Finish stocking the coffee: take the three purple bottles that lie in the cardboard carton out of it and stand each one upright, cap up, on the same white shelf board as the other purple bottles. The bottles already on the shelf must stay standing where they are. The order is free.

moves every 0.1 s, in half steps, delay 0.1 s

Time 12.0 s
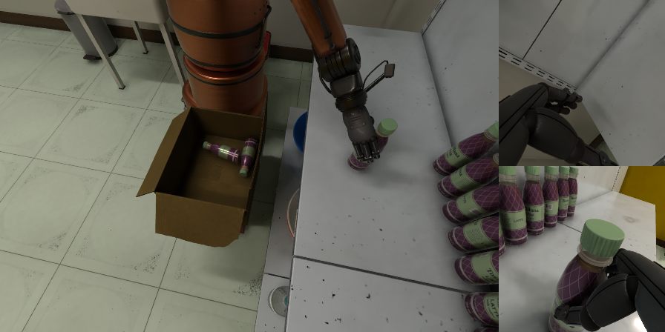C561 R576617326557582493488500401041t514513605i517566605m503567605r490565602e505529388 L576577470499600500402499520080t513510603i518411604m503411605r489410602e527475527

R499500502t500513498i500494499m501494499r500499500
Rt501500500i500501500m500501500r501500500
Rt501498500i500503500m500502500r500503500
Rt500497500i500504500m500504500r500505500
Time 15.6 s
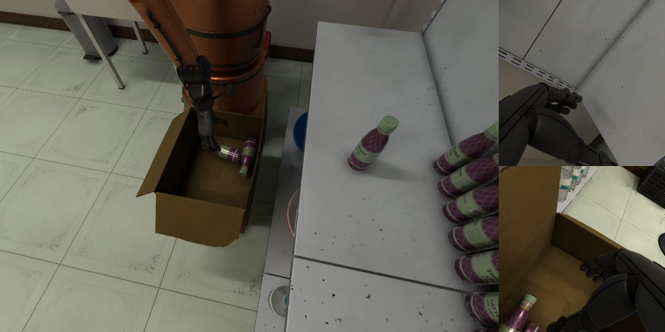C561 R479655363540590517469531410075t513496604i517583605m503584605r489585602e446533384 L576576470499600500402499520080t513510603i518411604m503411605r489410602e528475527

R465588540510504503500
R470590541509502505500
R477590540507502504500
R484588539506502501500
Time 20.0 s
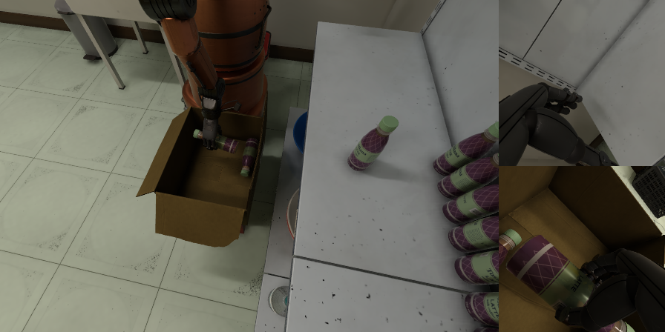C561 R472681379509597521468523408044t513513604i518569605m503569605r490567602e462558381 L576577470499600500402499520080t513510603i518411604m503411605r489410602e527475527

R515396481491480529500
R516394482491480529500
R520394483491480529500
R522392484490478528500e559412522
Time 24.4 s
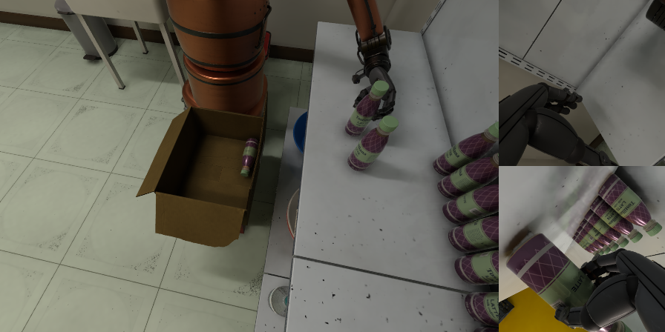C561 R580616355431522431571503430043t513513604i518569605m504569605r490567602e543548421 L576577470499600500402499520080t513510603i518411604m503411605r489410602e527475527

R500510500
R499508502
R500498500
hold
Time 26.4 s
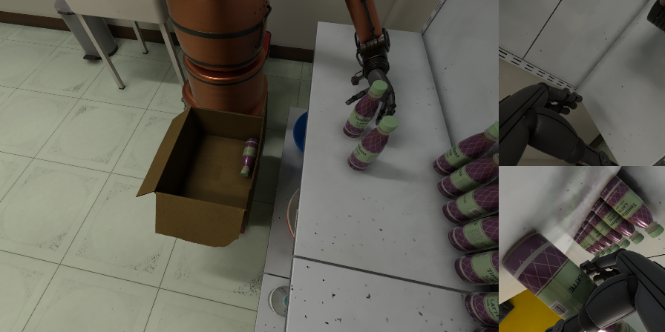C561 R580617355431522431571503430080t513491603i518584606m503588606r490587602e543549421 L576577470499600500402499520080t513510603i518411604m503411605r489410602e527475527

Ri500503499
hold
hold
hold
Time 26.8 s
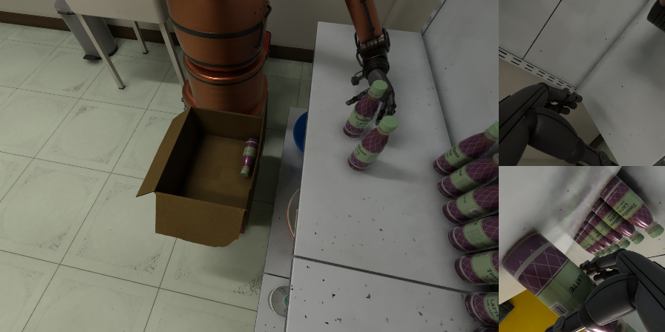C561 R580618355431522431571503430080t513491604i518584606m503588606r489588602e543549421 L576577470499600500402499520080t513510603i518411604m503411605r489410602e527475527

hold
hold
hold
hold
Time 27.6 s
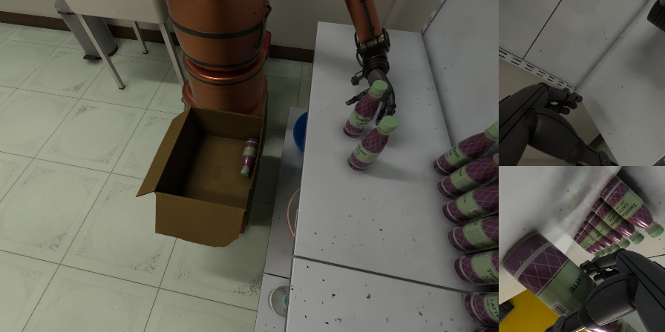C561 R580618355431522431571503430080t513491604i518585606m503588606r489588602e543549421 L576577470499600500402499520080t513510603i518411604m503411605r489410602e527475527

hold
hold
hold
R518484516
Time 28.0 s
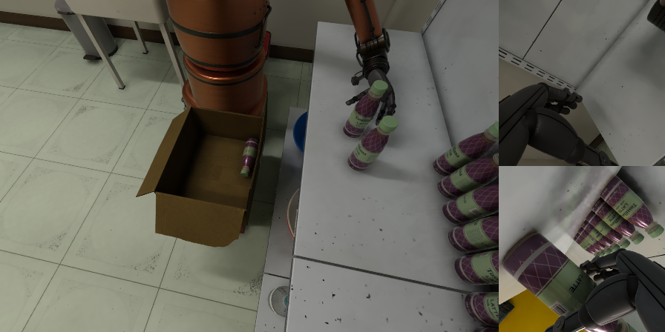C561 R580618355431522431571503430080t513491604i518585606m503588606r489588602e543549421 L576577470499600500402499520080t513510603i518411604m503411605r489410602e527475527

R537470537
R533466562505498496500
R514472580511492492500
R477486574515488488500
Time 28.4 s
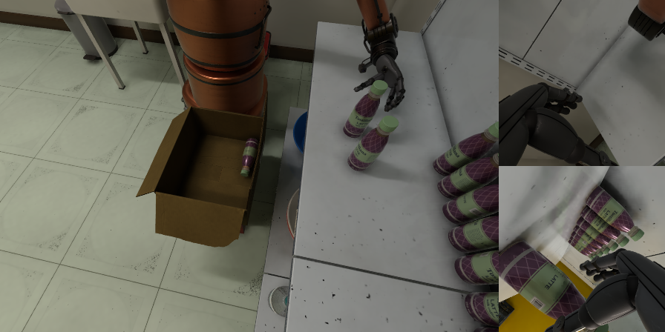C561 R586612365433525430573503431080t513491604i518585606m503588606r489588602e545546425 L576577470499600500402499520080t513510603i518411604m503411605r489410602e527475527

R441502557520486483500t500502501i500501500m500499500r500497500
R416510539521484482500t500504501i500499500m500496500r500496500
R399512524521486482500t500502501i500501500m500501500
R392512511523488483500t500509502i500497501m500499500e448436452
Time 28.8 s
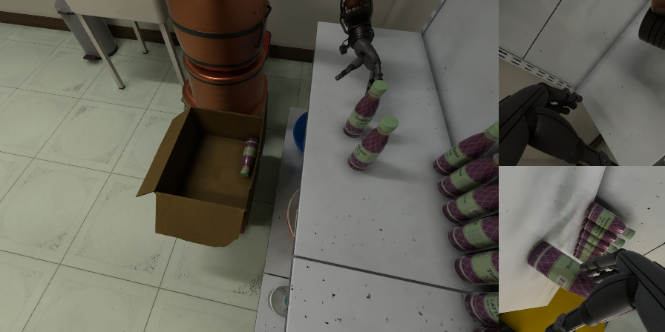C561 R573613376446543428581503441078t513494604i518584606m503586606r490584602e541526422 L576577470499600500402499520080t513510603i518411604m503411605r489410602e527475527

R390512503523488483500t500501500i500499500m500501500e442446447
R388512498523488483500t500509502i500494501m500496500e438454449
R390510494523490483500t500519501i500489501m500493500e436462450
R391510492525492484500t500497499i500504499m500498500e429470447
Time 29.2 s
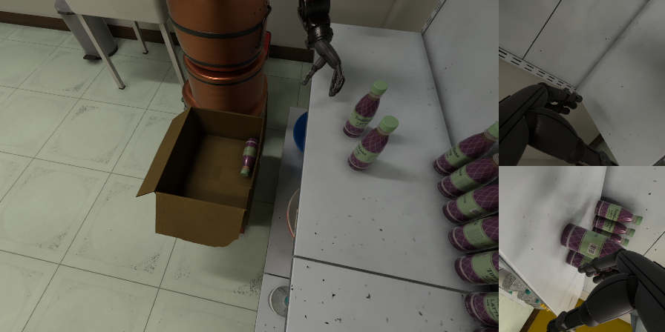C561 R549616377460562432586501449067t513501606i518577607m503584606r490584602e529513411 L576577470499600500402499520080t513510603i518411604m503411605r489410602e527475527

R392510491525492484500t500501500i500506499m500499500e422478446
R391512492523490483500t500487498i500513497m500502500e416484445
R392514495525490484500t500497499i500506498m500500499
R395516497525492482500t500508500i500498500m500497500
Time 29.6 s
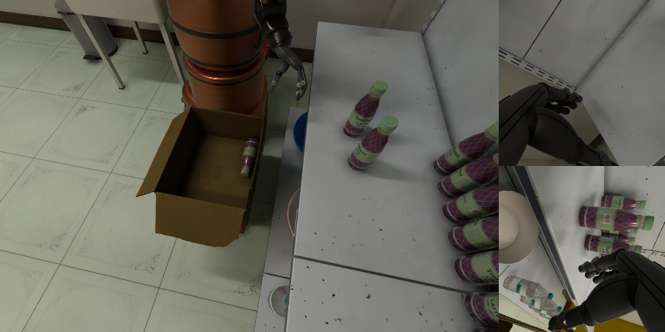C561 R525619376473578443589498455070t513500606i518583606m503583606r490584602e512508399 L576577470499600500402499520080t513510603i518411604m503411605r489410602e527475527

R396520500525492482500t500520501i500491502m500494500
R400530501527490483500t500493499i500503499m500502500
R405540504528488481500
R420556505531488480500
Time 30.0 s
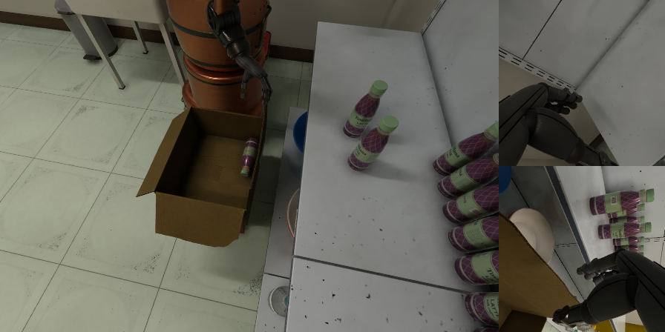C561 R503626376488590459592494460061t513505606i517578607m503581605r490584602e491509390 L576577470499600500402499520080t513510603i518411604m503411605r489410602e527475527

R438572506530488482500
R457586504529486484500
R472598501529486484500
R488602501526488484500
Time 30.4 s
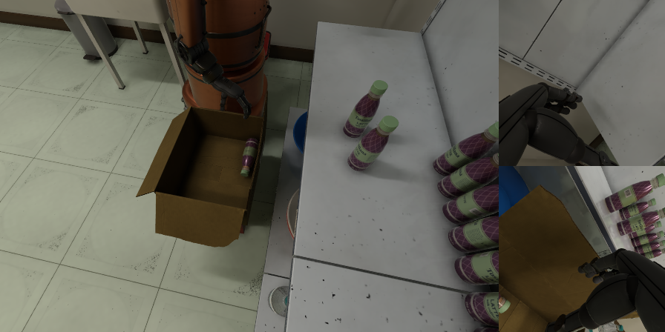C561 R490643378504598480594490467073t513495605i517580607m503584605r490584602e476523382 L576577470499600500402499520080t513510603i518411604m503411605r489410602e527475527

R500604500524488485500
R509604500521488486500
R515604501520490488500
R520600501516492491500
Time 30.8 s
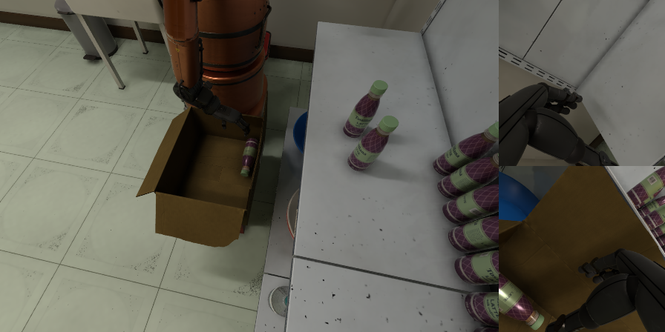C561 R491667379516599499595485474074t513495605i517580607m503584605r490584602e471548379 L576577470499600500402499520080t513510603i518411604m503411605r489410602e527475527

R521598500514494491500
R520590501510496494500
R518576500507496495500
R513548500504496497500
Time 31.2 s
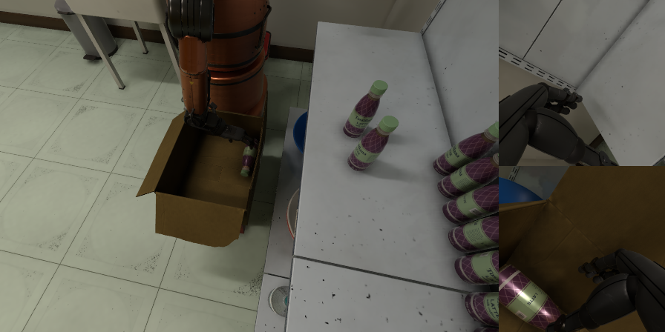C561 R495688380521597510595482476074t513495605i517580607m503584605r490584602e472571383 L576577470499600500402499520080t513510603i518411604m503411605r489410602e527475527

R504518500
R501502498
hold
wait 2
R520526497498500512500
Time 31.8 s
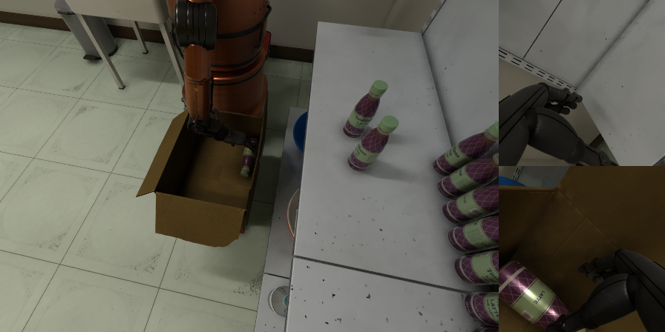C561 R497692380522597511596481477074t513495605i517580607m503584605r490584602e472578386 L576577470499600500402499520080t513510603i518411604m503411605r489410602e527475527

R539556495495498522500
R538574497495498522500
R528578499496500516500
R516574499498500508500
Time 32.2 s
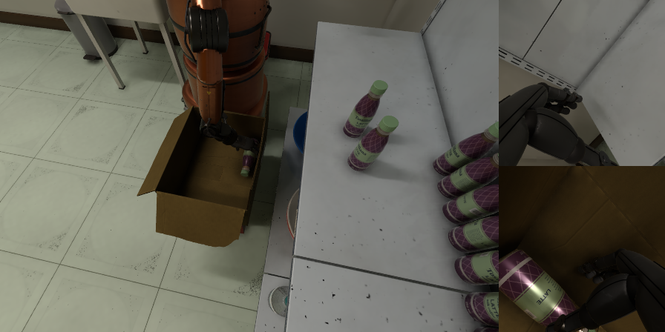C561 R502703379509599509597493479074t513495605i517581607m503582605r490584602e479585390 L576577470499600500402499520080t513510603i518411604m503411605r489410602e527475527

R506566501t500505500i500501499m500494500r500493500
R502554501t500511500i500495499m500488500r500487500
R502540501m500488500r500487500
R500522500t500509499i500496498m500488500r500487500
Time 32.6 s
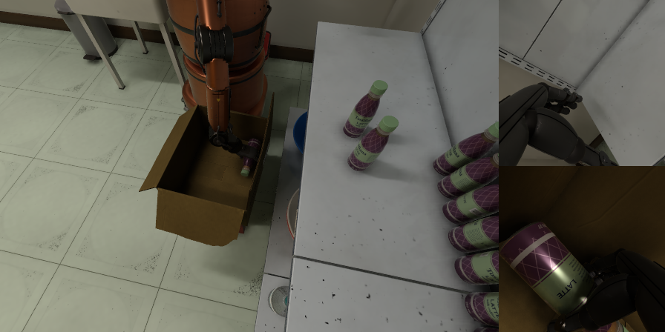C561 R504717379506599509598496479064t513501605i517579607m503577605r490577602e479601403 L576577470499600500402499520080t513510603i518411604m503411605r489410602e527475527

Rt500509500i500494499m500488500r500488500
Rt499499500i500490500m500488500r500488500
Ri500489500m500488500r500489500
Ri500489500m500495500r500495500
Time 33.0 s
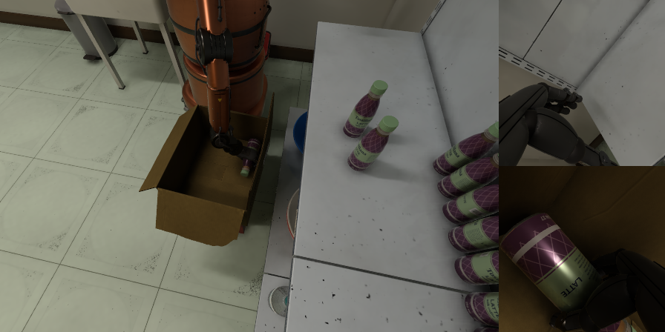C561 R504719379505600509598497479048t515504605i517570606m503561605r490561602e478604406 L576576471499600500402499520080t513510603i518411604m503411605r489410602e528475527

Ri500488500m500495500r500497500
Rt498512500i500496499m500498499r500501500
Rt499524498i500494498m500495498
Rt500533495i500490496m500494497
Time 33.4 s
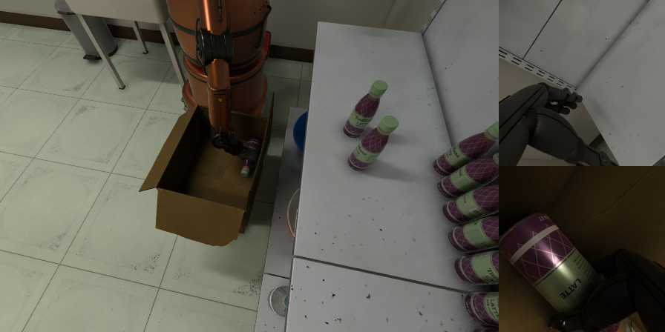C561 R505719379505600508598496479041t515503604i517558606m503555605r490555602e478605406 L576577471499600500402499520080t513510603i518411604m503411605r489410602e528475527

Rt500530495
R503502504t500532494i500485496m500489497r500495500
R502482505498498495500t500529494i500484495m501488496r500494500
R500456504497498492500t501527494i499483495m501487496r500494500
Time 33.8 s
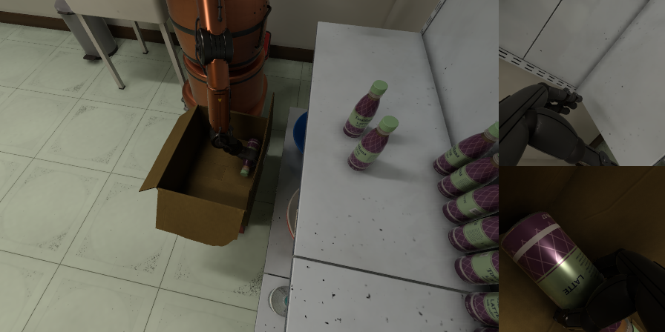C561 R504719379504600508598497479032t514512604i517558605m503555605r490555602e478604406 L576577471499600500402499520080t513510603i518411604m503411605r489410602e527475527

R491424495495496493500t502522496r500496499
R480402492492494494500t503519496i499483495m500492497r500497499
R473394488490490493500t504519496i500482495m500497499r500497499
R469400486488490493500t503520495i500481494e477408449
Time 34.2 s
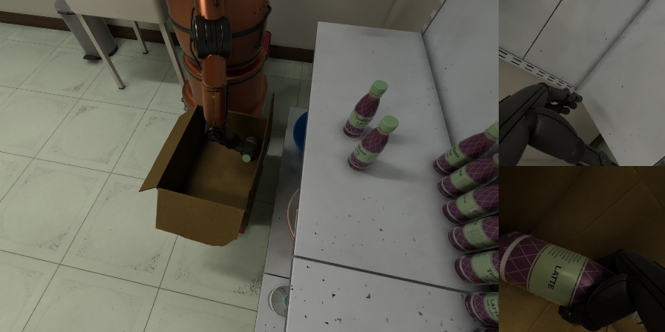C561 R502705379509600504598492482021t513518603i517557605m504545603r489549601e479587391 L576576470499600500402499520080t513510603i518411604m503411605r489410602e527475527

R480438492493494496500t503520495
R494478499t503523494i500478493m500496500r500498500
R499496502501498498500i500482494m500494498
hold
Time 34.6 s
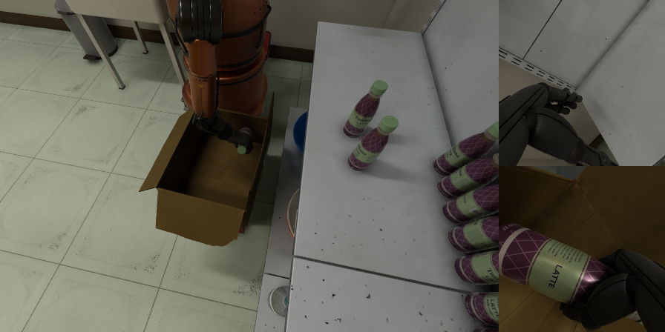C561 R498692377512599499598488487014t514522603i518552603m504544603r489547601e476574385 L576577470499600500402499520080t513510603i518411604m503411605r489410602e527475527

R500498500
Ri499487496m500498500r500499500
Rt503517495i499489497m500500501
R500500500t503514497i499490498
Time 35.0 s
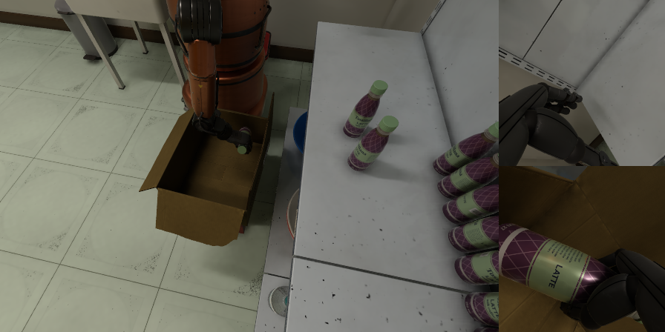C561 R498692377512599499598488488011t514522603i518552604m504539601r489545601e476574385 L576577470499600500402499520080t513510603i518411604m503411605r489410602e527475527

Rt502510499i499492499m500501501
R500500500t502506500i500493499m500502501
Rt502504500i500494499m500503502r500501501
Rt502502500i500495499m500504502
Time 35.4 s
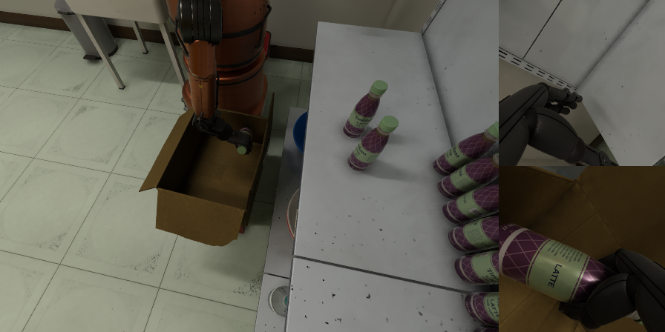C561 R498692377512599499598488488015t514520604i517554605m504541603r489545601e476575385 L576577470499600500402499520080t513510603i518411604m503411605r489410602e527475527

Rt501502500i500496499
Rt501507499i499491498m500501500r500499500
Rt502517496i499485495m500497498r500498499
Rt503525492i499482493m500494497r501497499
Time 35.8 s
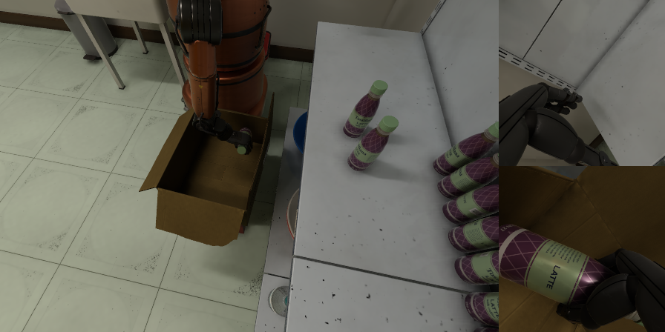C561 R498692377512599499598488488019t514517604i518554605m504544604r489545602e476575385 L576577470499600500402499520080t513510603i518411604m503411605r489410602e527475527

Rr501497499
Rt503523493i500482494m500496499
hold
Ri500483494m500498499
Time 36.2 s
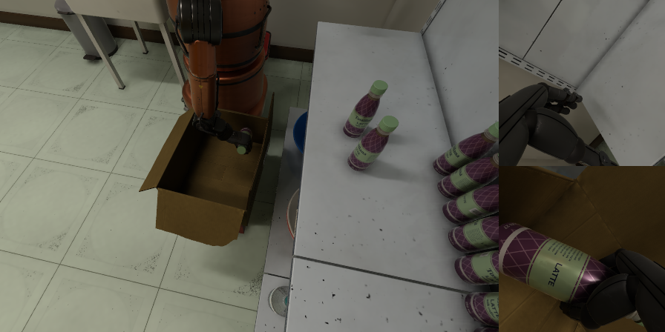C561 R498692377512599499598488488010t515522603i517551604m504539602r490542601e476575385 L576577470499600500402499520080t513510603i518411604m503411605r489410602e527475527

hold
hold
R490460497496494498500i500484495
R480420494491488495500t502519494i500484494
